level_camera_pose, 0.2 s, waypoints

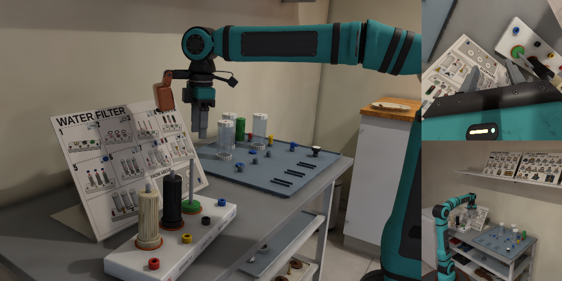R -23 251 938, -1 100 -1, 32 -1 -95, 58. Camera 461, 1 28 96, 100 -4 0
R494563485499600499532499405058

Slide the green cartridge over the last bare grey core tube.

R500563504500600500530500405058
